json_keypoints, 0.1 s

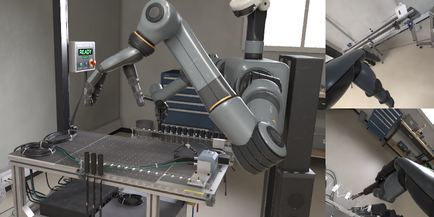R 392 -744 75, -2 2 -100, -32 -95 -1, 17, tips 16 28 123, 25 62 125, 6 61 125, -14 43 56. L 462 393 414, 0 0 -100, -100 0 0, 96, tips 17 13 122, 29 -106 123, 6 -107 125, -18 -107 121. Base. Camera 328 1175 570, 3 -98 -21, -100 -3 3
{"right": {"points": [395.0, -746.2, 194.9, 398.2, -726.3, 75.1, 386.2, -761.8, 74.8], "thumb": [16.3, 27.9, 123.1], "index": [24.9, 62.3, 124.5], "middle": [5.6, 61.4, 124.8], "ring": [-13.5, 42.6, 56.1]}, "left": {"points": [462.3, 392.6, 534.2, 404.3, 392.6, 414.2, 520.3, 392.6, 414.2], "thumb": [16.8, 12.7, 122.0], "index": [29.1, -106.0, 123.5], "middle": [5.6, -106.9, 124.6], "ring": [-18.0, -107.0, 121.0]}, "base": [0.0, 0.0, 0.000]}

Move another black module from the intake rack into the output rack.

{"right": {"points": [394.3, -742.7, 180.9, 395.7, -730.7, 61.0, 388.5, -752.1, 60.9], "thumb": [19.0, 50.1, 115.7], "index": [23.9, 50.7, 120.4], "middle": [5.6, 49.8, 119.6], "ring": [-13.3, 41.8, 56.8]}, "left": {"points": [462.2, 393.2, 533.9, 403.9, 393.2, 414.1, 519.8, 393.2, 413.7]}}
